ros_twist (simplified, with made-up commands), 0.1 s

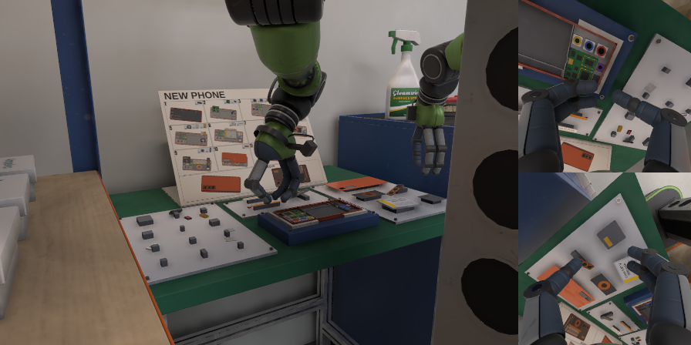R 298 -292 87, 0 0 -100, -87 50 0, 65, tips 0 -42 146, 12 40 147, -12 40 147. L 318 92 50, 0 4 -100, -30 95 3, 18, tips 0 18 129, 12 -17 130, -12 -17 130. Base. Camera -282 428 271, 87 -44 -23, -46 -89 -2

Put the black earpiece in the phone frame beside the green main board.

right_twist: {linear: {x: 0.000, y: 0.000, z: 0.000}, angular: {x: 0.00, y: 0.00, z: 0.00}}
right_gripper: {position: 0.065}
right_thumb: {thumb_x: 0.000, thumb_y: 0.000, thumb_z: 0.000}
right_index: {index_x: 0.000, index_y: 0.000, index_z: 0.000}
right_middle: {middle_x: 0.000, middle_y: 0.000, middle_z: 0.000}
left_twist: {linear: {x: 0.059, y: 0.052, z: 0.001}, angular: {x: -0.21, y: -0.28, z: 1.31}}
left_gripper: {position: 0.017}
left_thumb: {thumb_x: 0.000, thumb_y: 0.016, thumb_z: 0.017}
left_index: {index_x: 0.000, index_y: -0.006, index_z: 0.017}
left_middle: {middle_x: 0.000, middle_y: -0.024, middle_z: -0.004}
cmd_vel: {linear: {x: 0.000, y: 0.000}, angular: {z: 0.00}}
